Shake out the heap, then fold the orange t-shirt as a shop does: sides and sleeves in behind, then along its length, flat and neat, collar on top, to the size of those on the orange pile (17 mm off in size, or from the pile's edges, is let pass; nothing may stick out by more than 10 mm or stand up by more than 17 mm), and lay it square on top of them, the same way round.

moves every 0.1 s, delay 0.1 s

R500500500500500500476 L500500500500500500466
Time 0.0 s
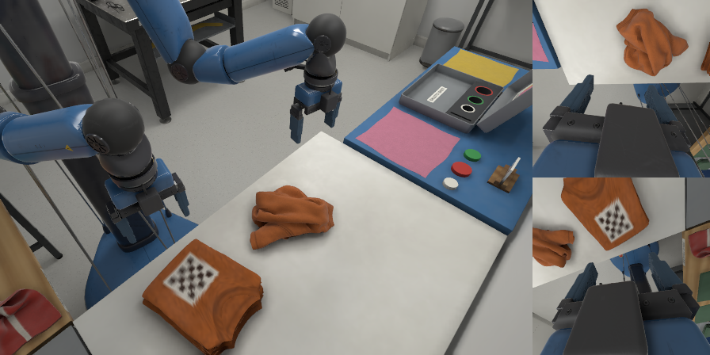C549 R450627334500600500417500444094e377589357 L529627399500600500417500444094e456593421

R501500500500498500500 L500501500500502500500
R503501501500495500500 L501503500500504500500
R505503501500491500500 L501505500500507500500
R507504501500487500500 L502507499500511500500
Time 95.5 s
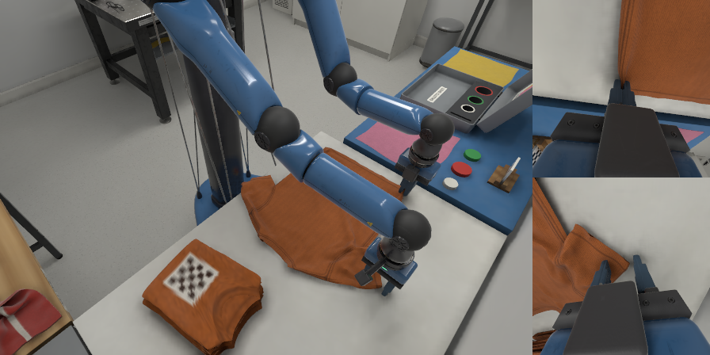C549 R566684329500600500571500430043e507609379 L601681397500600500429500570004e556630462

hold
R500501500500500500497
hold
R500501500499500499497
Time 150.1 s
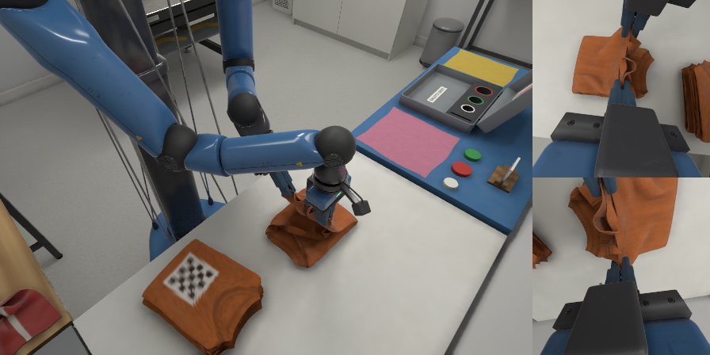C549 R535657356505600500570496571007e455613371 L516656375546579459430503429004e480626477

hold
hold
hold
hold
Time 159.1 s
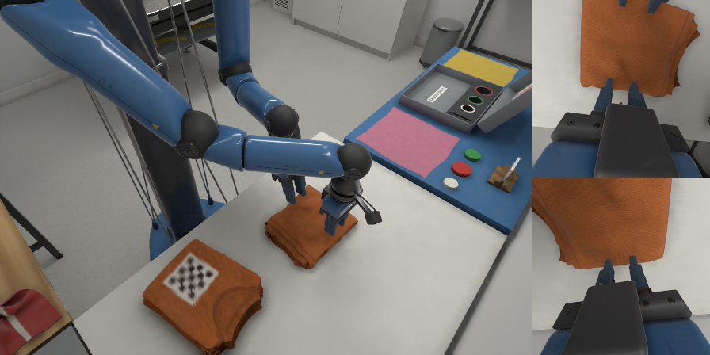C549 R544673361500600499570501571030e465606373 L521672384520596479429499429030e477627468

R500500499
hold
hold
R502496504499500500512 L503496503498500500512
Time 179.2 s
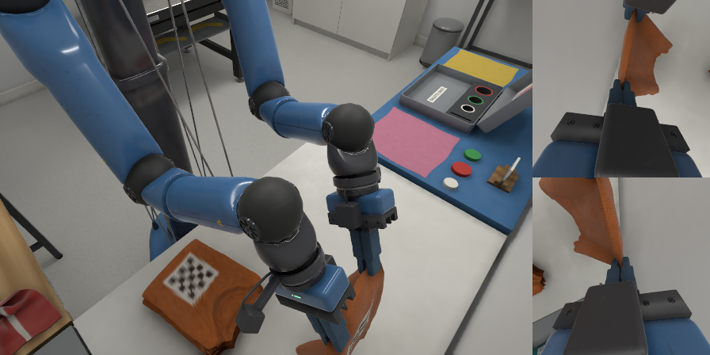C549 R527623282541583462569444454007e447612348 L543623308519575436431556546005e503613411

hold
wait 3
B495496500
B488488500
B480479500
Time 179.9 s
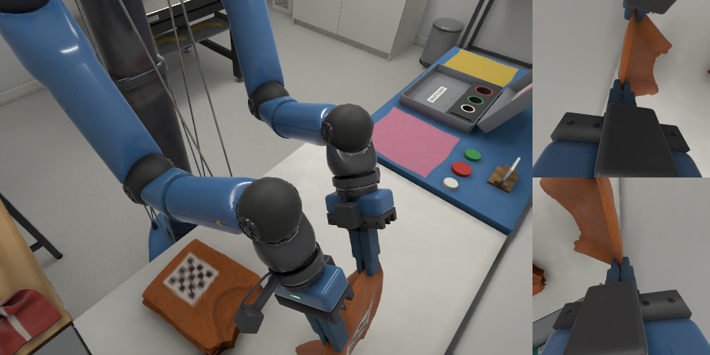C549 R526624282541583462569445454007e446612349 L542624308518575436431556546005e502613411

B474472500
B470469500
L496498500501500499500 B469469500
B472471500
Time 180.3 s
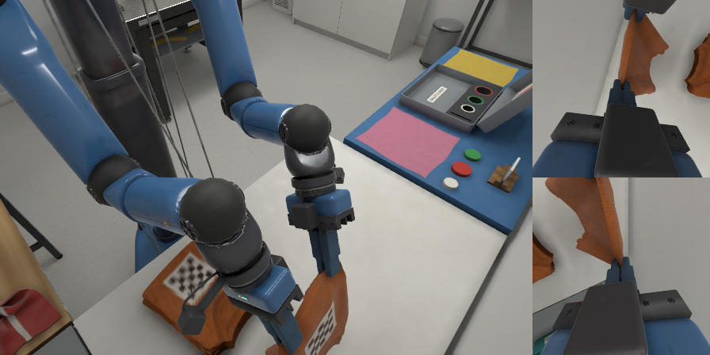C549 R510623281541583462569444454007e431612348 L527623307519575436431556546005e486613411

B478476500
B485484500
R504502500 B493493500
hold
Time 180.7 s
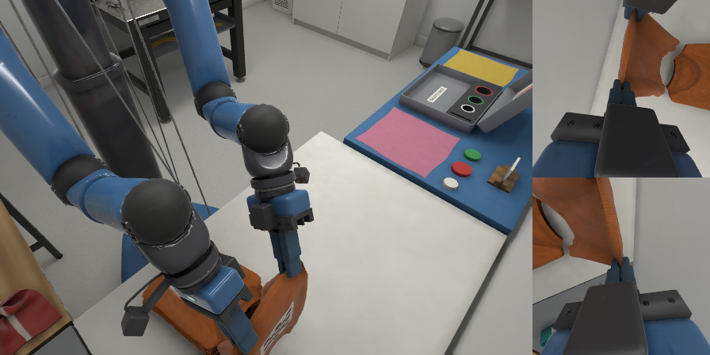C549 R494623281542582462569444454007e416612348 L511623307519575437431556546005e472613410

hold
hold
hold
hold
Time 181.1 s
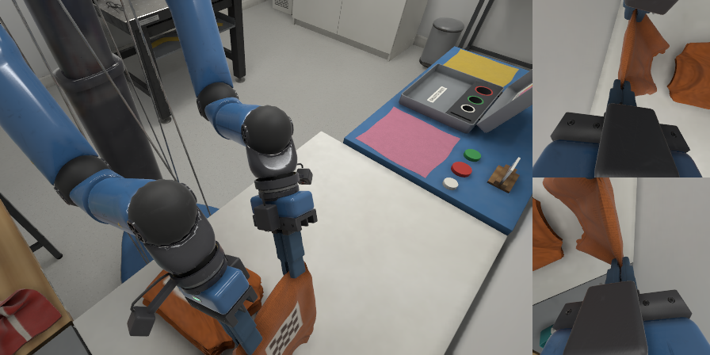C549 R496624281541583462569444454007e416612348 L512623307519575437431556546005e471613410

hold
hold
hold
hold
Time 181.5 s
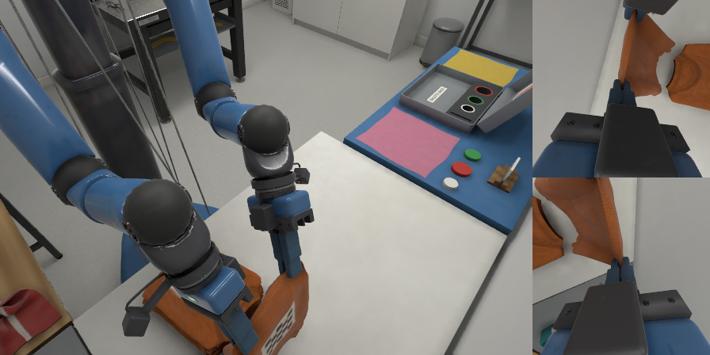C549 R495623281541583461569444454007e415612348 L511623307519575437431556546005e471613410

hold
hold
hold
hold
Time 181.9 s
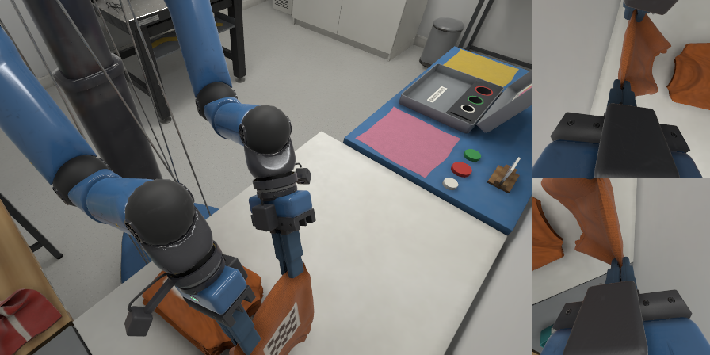C549 R495624281541583462569444454007e416612348 L512623307519575437431556546005e471613410

hold
hold
hold
hold
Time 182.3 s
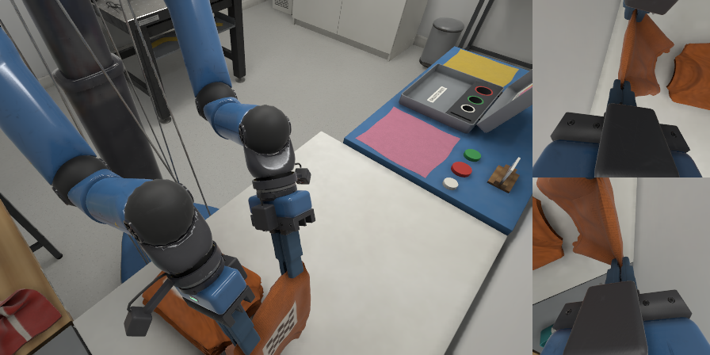C549 R495624281541583462569444454007e416612348 L512623307519575437431556546005e471613410

hold
hold
hold
hold
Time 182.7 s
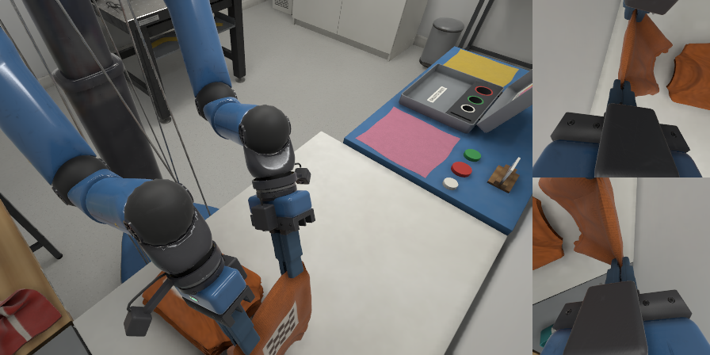C549 R495624281541583462569444454007e416612348 L512623307519575437431556546005e471613410

hold
hold
hold
hold
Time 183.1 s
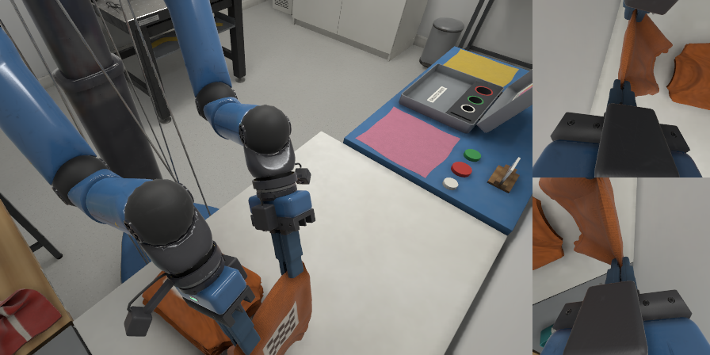C549 R495624281541583462569444454007e416612348 L512623307519575437431556546005e471613410

hold
hold
hold
hold
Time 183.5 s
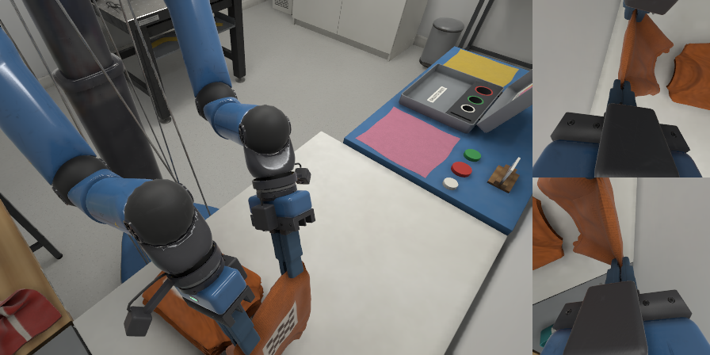C549 R495624281541583462569444454007e416612348 L512623307519575437431556546005e471613410

hold
hold
hold
hold
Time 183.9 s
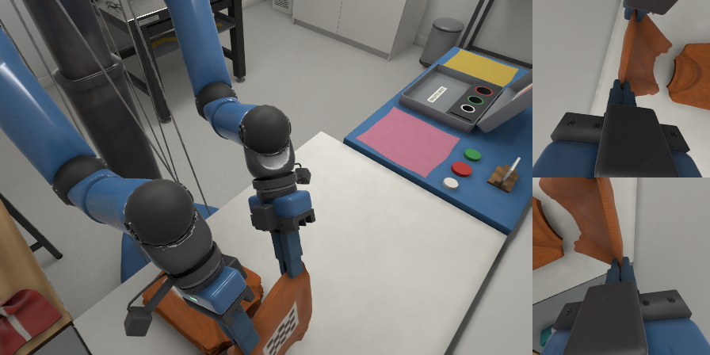C549 R495624281541583462569444454007e416612348 L512623307519575437431556546005e471613410

hold
hold
hold
hold
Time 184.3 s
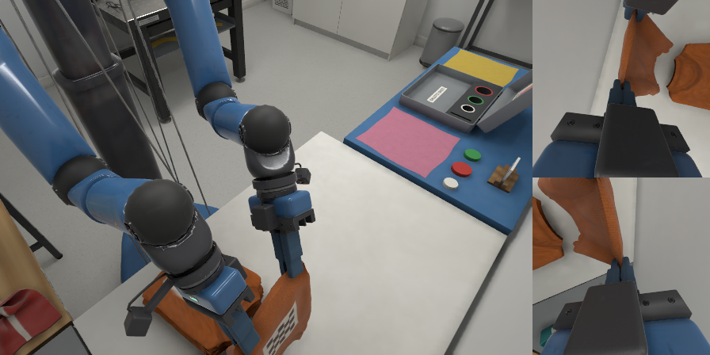C549 R495624281541583462569444454007e416612348 L512623307519575437431556546005e471613410

hold
hold
hold
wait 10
R499502502499500499500 L499502502499500499500
